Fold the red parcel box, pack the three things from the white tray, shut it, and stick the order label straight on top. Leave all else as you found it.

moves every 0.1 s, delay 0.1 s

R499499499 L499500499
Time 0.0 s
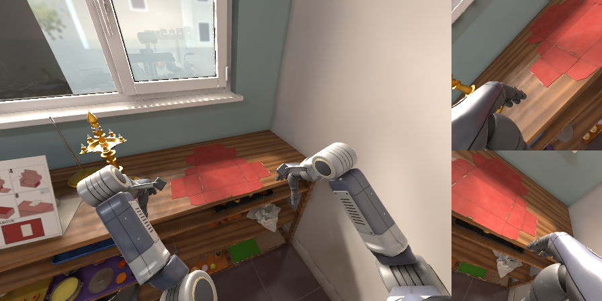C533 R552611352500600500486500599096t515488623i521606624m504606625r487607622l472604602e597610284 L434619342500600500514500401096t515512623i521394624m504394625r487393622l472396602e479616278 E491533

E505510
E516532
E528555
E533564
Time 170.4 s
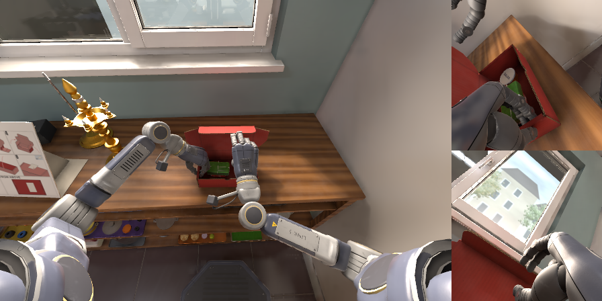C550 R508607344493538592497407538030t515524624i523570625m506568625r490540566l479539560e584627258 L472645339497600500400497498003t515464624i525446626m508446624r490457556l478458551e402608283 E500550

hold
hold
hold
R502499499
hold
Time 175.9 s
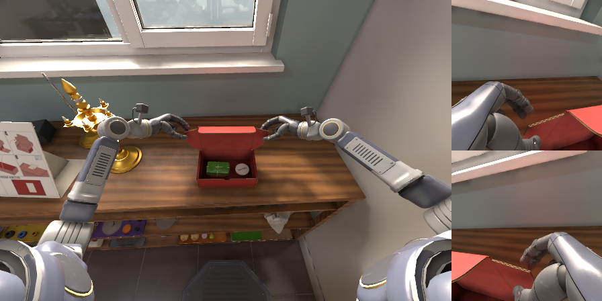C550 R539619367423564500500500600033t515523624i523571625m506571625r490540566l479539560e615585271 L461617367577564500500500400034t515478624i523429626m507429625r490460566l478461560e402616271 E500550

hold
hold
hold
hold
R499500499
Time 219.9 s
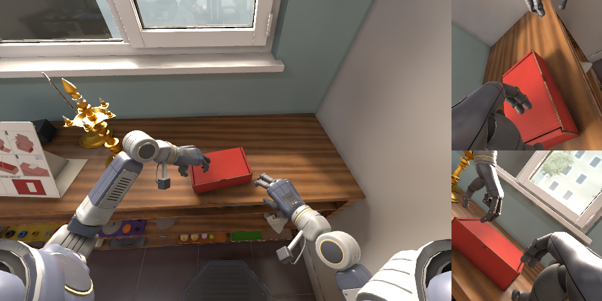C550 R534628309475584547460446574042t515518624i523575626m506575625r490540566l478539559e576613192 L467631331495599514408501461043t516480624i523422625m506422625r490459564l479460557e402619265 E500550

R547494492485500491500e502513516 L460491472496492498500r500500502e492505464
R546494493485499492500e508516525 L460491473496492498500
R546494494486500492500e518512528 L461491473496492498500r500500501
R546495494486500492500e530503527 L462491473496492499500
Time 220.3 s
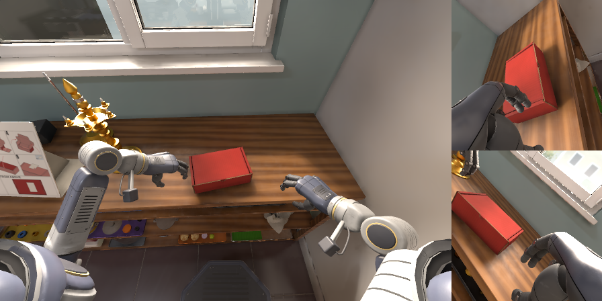C550 R555626305486595527454469583042t515518624i523575626m506575625r490540566l478539559e580618201 L449627319498600508414502450062t515492624i524415625m506415625r490459566l479460559e401622249 E500550

R547495494486500492500 L461491473495492499500
R547494495486500492500e541484523 L460491472495492498500
R547494495486499492500e541477519 L460491472496492498500
R539495495488499494500 L466492476496493499500
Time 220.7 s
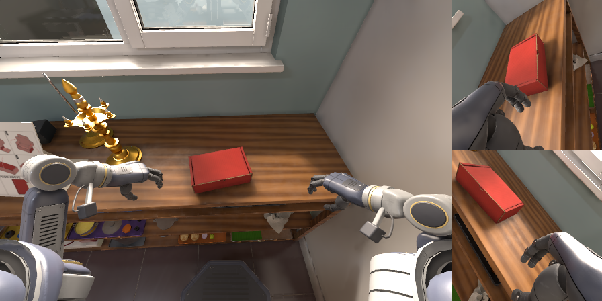C550 R573624301495600509451490587042t515518624i523575626m506575625r490540566l478539559e593615208 L434624309499600503420501440062t515492624i524415625m506415625r490460566l479460559e401622239 E500550

R521497497494500496500 L482496487
L494499496
hold
R499500500500500500500
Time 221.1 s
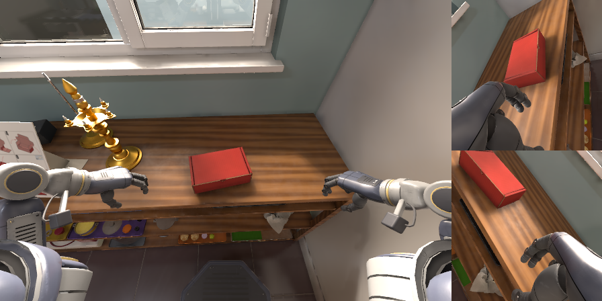C550 R582623300500600500451500587042t515518624i523575626m506575625r490540566l478539559e602608212 L427622304500600500423500437062t515492624i524415625m506415625r490460566l479460559e401622234 E500550

hold
hold
B500503499
L500500499 B499508499
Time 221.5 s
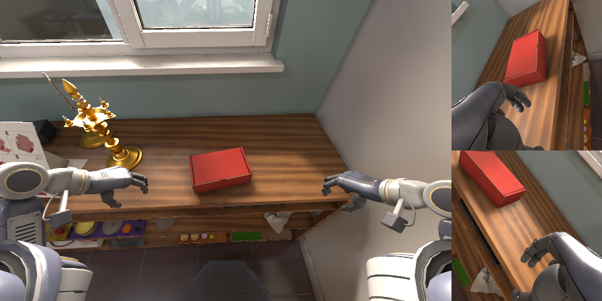C550 R581623300500600500451500587042t515518624i523575626m506575625r490540566l478539559e602608212 L426622304500600500423500437062t515492624i524415625m506415625r490460566l479460559e400622234 E500550

B498513498
B497517497
B497522497
B496526496
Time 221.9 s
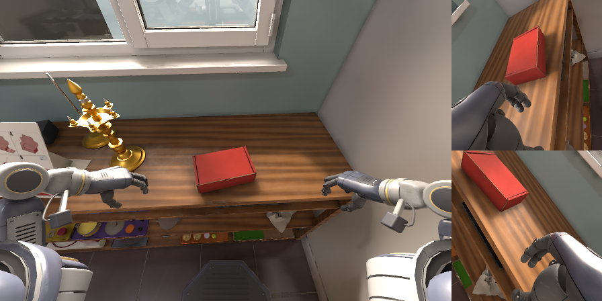C550 R581623300500600500451500587042t515518624i523575626m506575625r490540566l478539559e603608212 L426622304500600500423500437062t515492624i524415625m506415625r490460566l479460559e401622234 E500550

B495530495
B495534495
B495538495
B494542494
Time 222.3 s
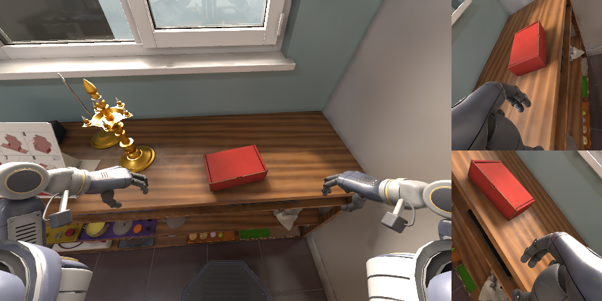C550 R581623300500600500451500587042t515518624i523575626m506575625r490540566l478539559e602608212 L426622304500600500423500437062t515492624i524415625m506415625r490460566l479460559e400622234 E500550

B493545493
B493549492
B492552492
B492555491
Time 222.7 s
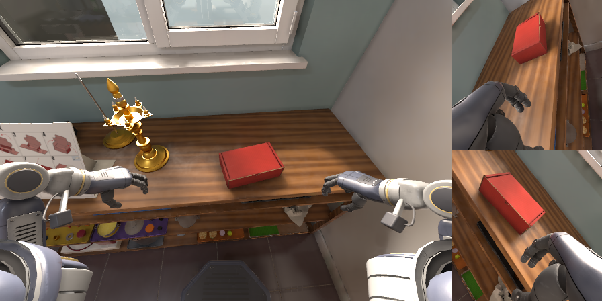C550 R581623300500600500451500587042t515518624i523575626m506575625r490540566l478539559e602608212 L426622304500600500423500437062t515492624i524415625m506415625r490460566l479460559e400622234 E500550

L499500499 B492558491
B491561491
B491563490
B491565490
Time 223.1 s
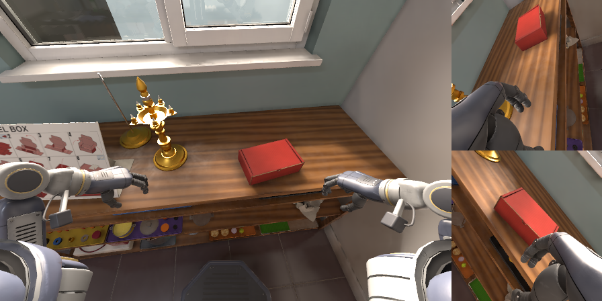C550 R582623300500600500451500587042t515518624i523575626m506575625r490540566l478539559e605608212 L427622304500600500423500437062t515492624i524415625m506415625r490460566l479460559e404622234 E500550

B490567490
B490569489
B490570489
B490571489
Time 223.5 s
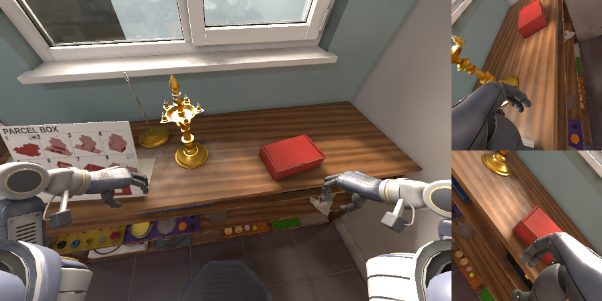C550 R582623300500600500451500587042t515518624i523575626m506575625r490540566l478539559e602608212 L427622304500600500423500437062t515492624i524415625m506415625r490460566l479460559e400622234 E500550

B490572489
B490572489
B490572489
B490573489
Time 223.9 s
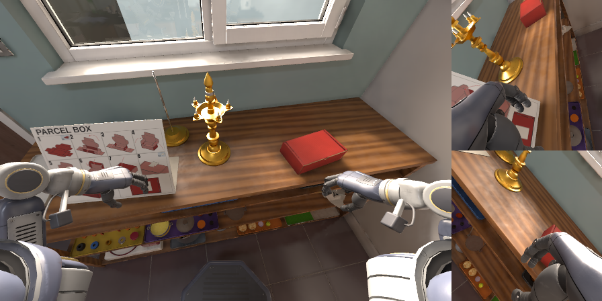C550 R582623300500600500451500587042t515518624i523575626m506575625r490540566l478539559e606608213 L427623304500600500423500437062t515492624i524415625m506415625r490460566l479460559e405622234 E500550

B489572489
B489571489
B490570489
B491570489
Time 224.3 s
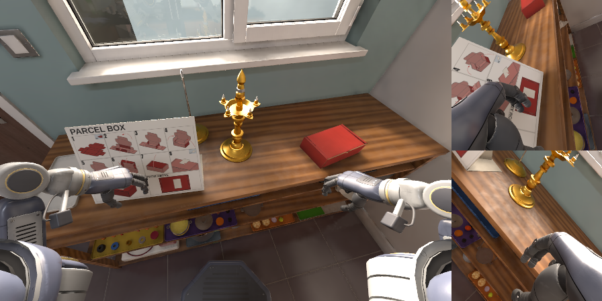C550 R582623300500600500451500587042t515518624i523575626m506575625r490540566l478539559e602608212 L427622304500600500423500437062t515492624i524415625m506415625r490460566l479460559e401622234 E500550

B491568489
B490566490
B490564491
B491561491
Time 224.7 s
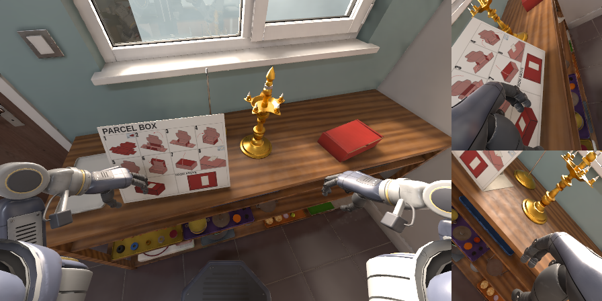C550 R582623300500600500451500587042t515518624i523575626m506575625r490540566l478539559e606608212 L427623304500600500423500437062t515492624i524415625m506415625r490460566l479460559e404622234 E500550

B492559490
B492556491
B492553492
B493550492
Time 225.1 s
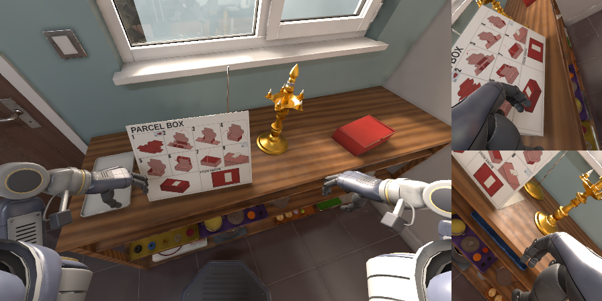C550 R582623300500600500451500587042t515518624i523575626m506575625r490540566l478539559e603608212 L427623304500600500423500437062t515492624i524415625m506415625r490460566l479460559e401622234 E500550

B493547493
B494543494
B494539494
B495535494
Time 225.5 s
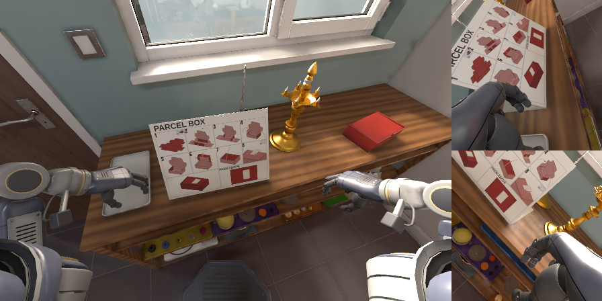C550 R582622300500600500451500587042t515518624i523575626m506575625r490540566l478539559e605608212 L427623304500600500423500437062t515492624i524415625m506415625r490460566l479460559e403622234 E500550

B495531495
B496527496
B497523497
B498519497
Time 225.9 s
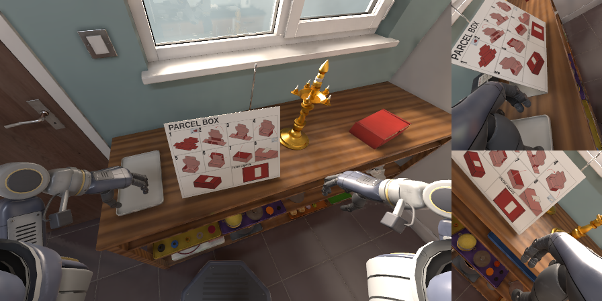C550 R582623300500600500451500587042t515518624i523575626m506575625r490540566l478539559e604608212 L427623304500600500423500437062t515492624i524415625m506415625r490460566l479460559e402622234 E500550

B498514498
B498509498
B499505499
hold
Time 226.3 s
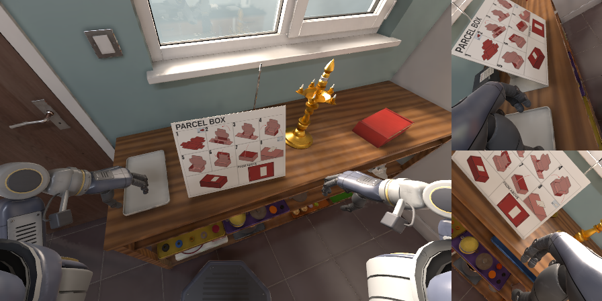C550 R582623300500600500451500587042t515518624i523575626m506575625r490540566l478539559e603608212 L427623304500600500423500437062t515492624i524415625m506415625r490460566l479460559e401622234 E500550

hold
hold
hold
hold
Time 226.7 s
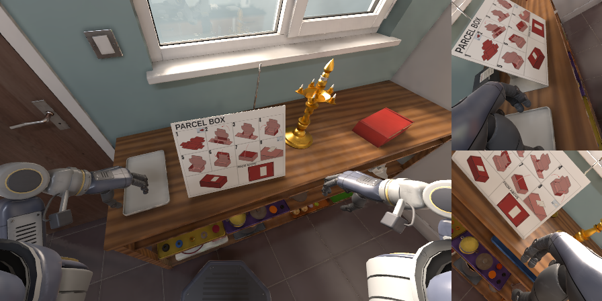C550 R582623300500600500451500587042t515518624i523575626m506575625r490540566l478539559e602608212 L427622304500600500423500437062t515492624i524415625m506415625r490460566l479460559e400622234 E500550

L498500521505501494500t500495500i500504500m500504500
L497499544510502487500t500494500i500510500m500510500
L498500553511502485500i500505500m500505500
L497501553511502485500t500496500i500505500m500505500
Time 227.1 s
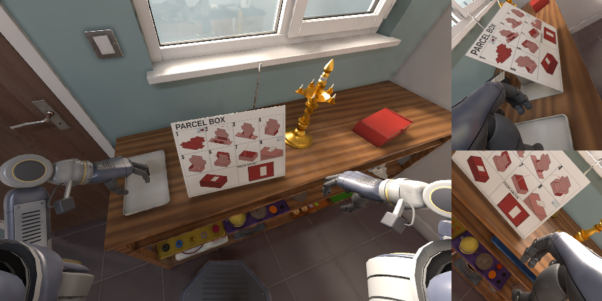C550 R582623300500600500451500587042t515518624i523575626m506575625r490540566l478539559e602608212 L427622320515598510422518440050t515487624i524422625m506422625r490460566l479460559e400622241 E500550

L498500552512502485500t500496500i500503500e496497523
L499500552512502486500t500496500
L504501551512502486500t500498500
L511502550512502486500t501492499i500505499m500504499r500500498l500500499
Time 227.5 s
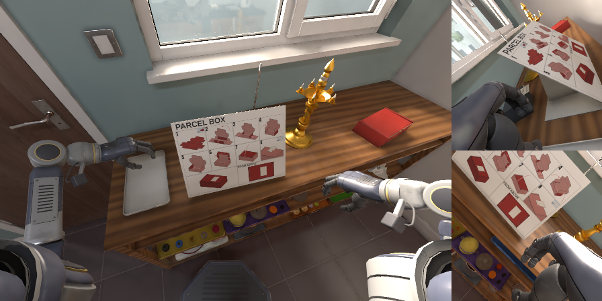C550 R582622300500600500451500587042t515518624i523575626m506575625r490540566l478539559e602608212 L428622344537590524427545448043t515483624i524425625m506424625r490460566l479460559e399620252 E500550

L520503547510501488500t500497500i500502500m500501500r500500499l500501500
L529504542509501489500t500501500i500499500r499500500e510500526
L536505537508501491500m500498501r500500501l500500501e512501523
L540505533507500493500t500502500r500500501e515502523
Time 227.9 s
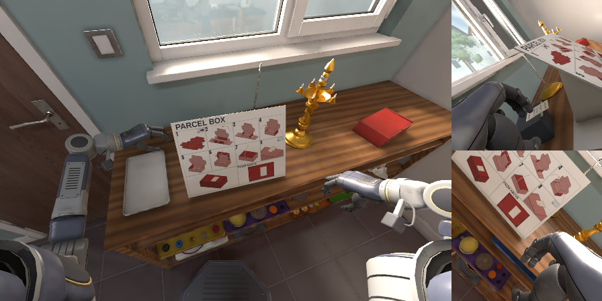C550 R582623300500600500451500587042t515518624i523575626m506575625r490540566l478539559e602608211 L441624363552578534435562456041t515481624i524426625m506425625r490460566l478461559e403620264 E500550

L543505531506500493500e517502523
L541505528505501493500e517501522
L525503517504500496500e511500514
L508501505
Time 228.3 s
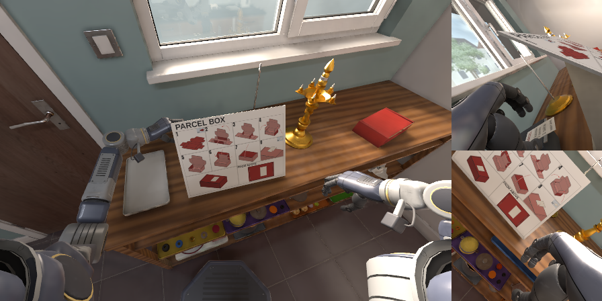C550 R582623300500600500451500587042t515518624i523575626m506575625r490540566l478539559e602608211 L456626375559571537440570461042t515482624i524425625m506425625r490460566l478461560e409620272 E500550

hold
L500499498
hold
hold
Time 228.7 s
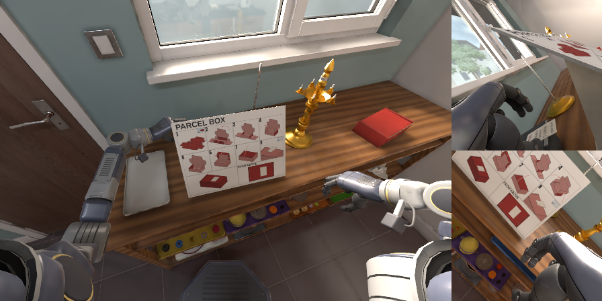C550 R582623300500600500451500587042t515518624i523575626m506575625r490540566l478539559e602608211 L457626375559571539441571461042t515482624i524425625m506425625r490460566l478461560e410621273 E500550

hold
L500498500
hold
L499499499
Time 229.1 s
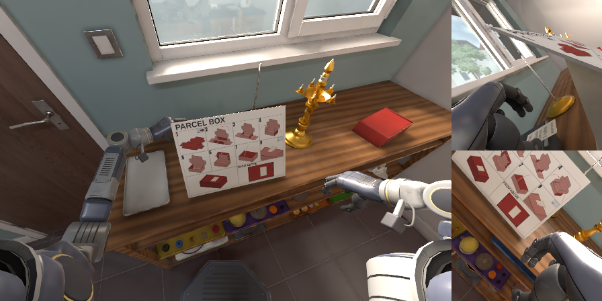C550 R582623300500600500451500587042t515518624i523575626m506575625r490540566l478539559e602608211 L457626375559571539441571461042t515482624i524425625m506425625r490460566l478461560e410621273 E500550

hold
hold
L503510500502500497500
L505520501504500494500
L506523502505500493500
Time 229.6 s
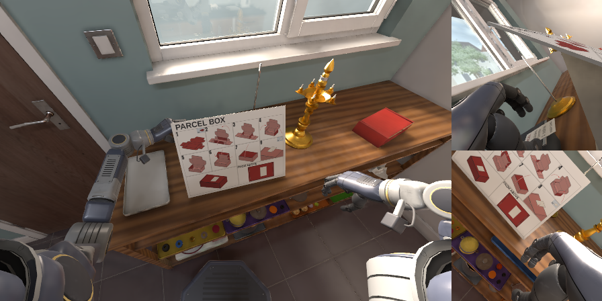C550 R582623300500600500451500587042t515518624i523575626m506575625r490540566l478539559e602608211 L458630376562567541444574463042t515482624i524425625m506425625r490460566l478461560e413622272 E500550

L506522503505500493500
L509520505504500494500
L513516507503499495500
L516511509503499496500
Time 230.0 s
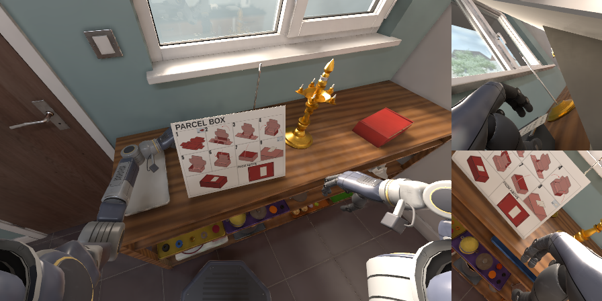C550 R582623300500600500451500587042t515518624i523575626m506575625r490540566l478539559e602608211 L462638378568559544451581468042t515482624i524425625m506425625r490460566l478461560e417624274 E500550

L517507511502500498500
L518504512501500499500
L517503511501500499500
L510501506
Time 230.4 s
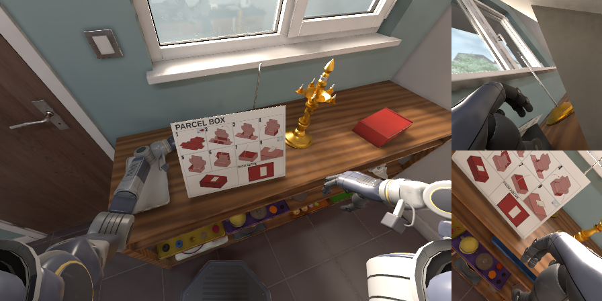C550 R582623300500600500451500587042t515518624i523575626m506575625r490540566l478539559e602608211 L471641384570555546454584470042t515482624i524425625m506425625r490460566l478461560e423622281 E500550

hold
hold
hold
hold
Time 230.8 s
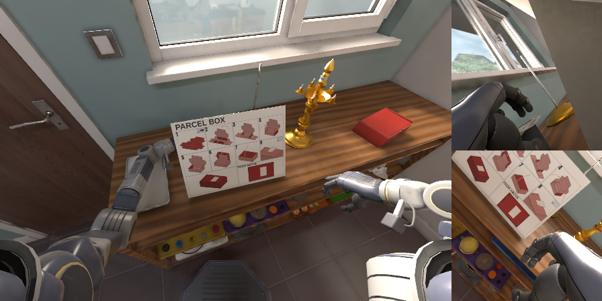C550 R582623300500600500451500587042t515518624i523575626m506575625r490540566l478539559e602608211 L471642384570555546454584470042t515482624i524425625m506425625r490460566l478461560e423622281 E500550

hold
hold
L499499499
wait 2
Lt500495500i500504500m500505500
L499498499
Lt500495500i500504500m500505500
Lt500496500i500504500m500505500
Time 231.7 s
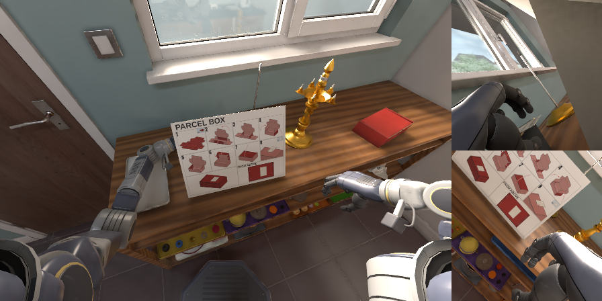C550 R582623300500600500451500587042t515518624i523575626m506575625r490540566l478539559e602608211 L471641384570555546454584470034t515477624i524429625m506429625r490460566l478461560e423622281 E500550

Lt500497500i500504500m500505500
Lt500497500i500504500m500505500
Lt500496500i500504500m500505500
Lt500496500i500504500m500505500
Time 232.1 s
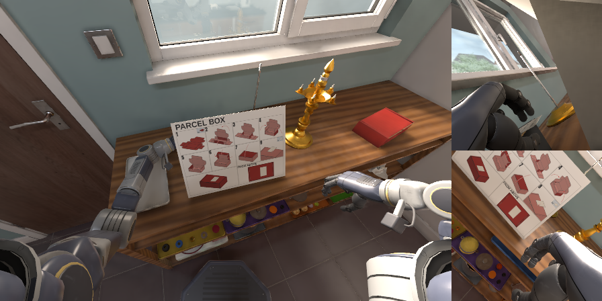C550 R582623300500600500451500587042t515518624i523575626m506575625r490540566l478539559e602608211 L471641384570555546454584470024t515474624i524434625m506435625r490460566l478461560e423622281 E500550

Lt500496500i500504500m500505500
Lt500496500i500504500m500505500
Lt500496500i500504500m500505500
Lt500496500i500504500m500506500
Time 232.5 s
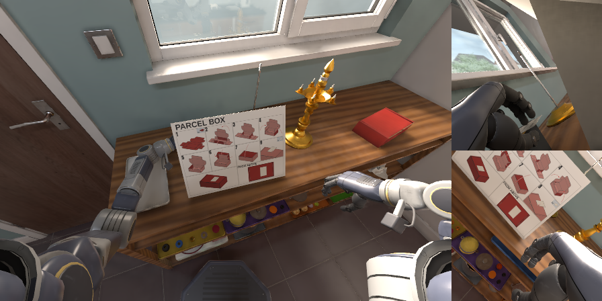C550 R582623300500600500451500587042t515518624i523575626m506575625r490540566l478539559e602608211 L471641384570555546454584470013t515468624i524439625m506442626r490460566l478461560e423622281 E500550

Lt500496500i500504500m500506500
Lt499496500i500505500m500505499
Lt499496500i500505500m500500499
Lt500496500i500505500m500500499
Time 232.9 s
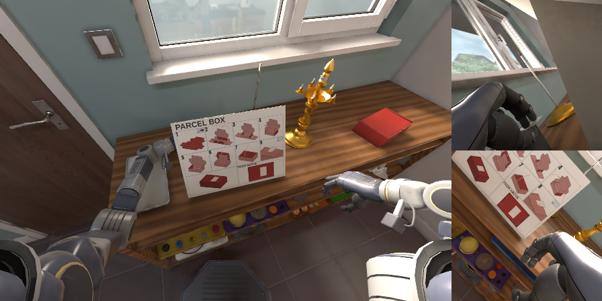C550 R582623300500600500451500587042t515518624i523575626m506575625r490540566l478539559e602608211 L471641385570555546454584470005t515464624i524443625m506446626r490460566l478461560e423622281 E500550

Lt500495500i500505500
Lt500495500
Lt500497499i499502499m500502499
Lt501493497i498504498m500505498r500500498l501500498
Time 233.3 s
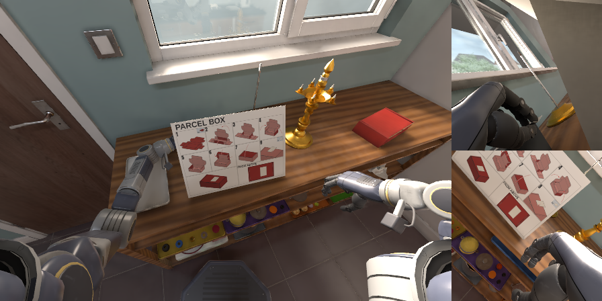C550 R582623300500600500451500587042t515518624i523575626m506575625r490540566l478539559e602608211 L471641385570555546454584470000t515460625i524447626m506446626r490460566l478461560e423622281 E500550

Lt502488495i498507497m499507497r500500497
Lm499507496r500500497l501500497
L500499498t501488496i498509497m499508497r500500497
L500495496r500500497l501500497
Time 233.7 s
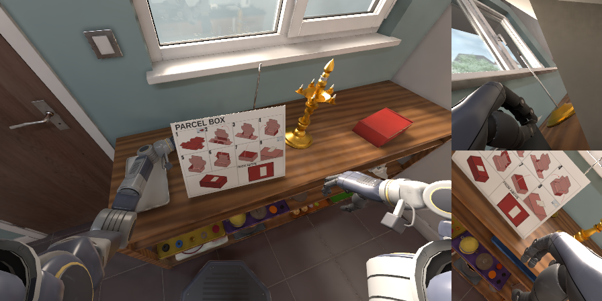C550 R582623300500600500451500587042t515518624i523575626m506575625r490540566l478539559e602608211 L471641385570555546454584470000t515458624i524447626m506446625r490460564l479461557e423622281 E500550

L500490494i498508497r500500497
L499487493t502487495r500500497l500500498e493502493
L497487494500500500500r500500497l500500498
L496489494
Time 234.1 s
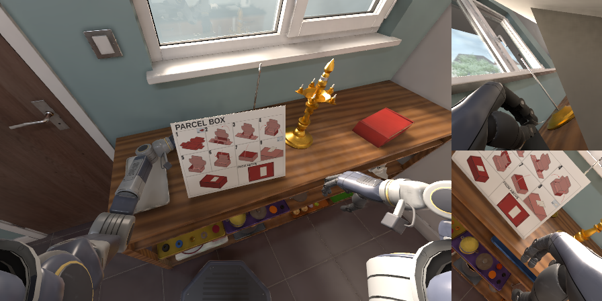C550 R582623300500600500451500587042t515518624i523575626m506575625r490540566l478539559e602608211 L471638383570555546454584470000t515459624i524449625m506448626r490460560l479461554e422623278 E500550

L496490494500500501500r500499498l500499498
L497494496
hold
L500499499r499499499l500499499
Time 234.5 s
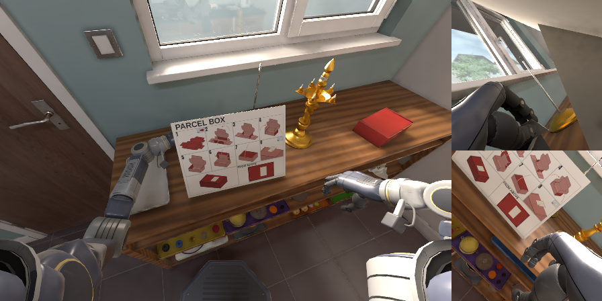C550 R582623300500600500451500587042t515518624i523575626m506575625r490540566l478539559e602608211 L470634381569556546453583469000t515459624i524449625m506448626r491459557l479460552e420624276 E500550

hold
L499498499
L494492495499500501500m500507496r500498499l500499500
L487485491498500502500
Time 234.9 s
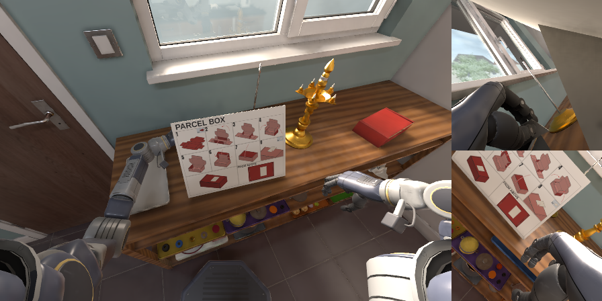C550 R582623300500600500451500587042t515518624i523575626m506575625r490540566l478539559e602608211 L469633381569556546453583469000t515459624i524449625m506448626r490458556l478459551e419624275 E500550

L479484485498500502500
L474486479498500503500
L467488473498500503500
L462490469498501502500e487502477
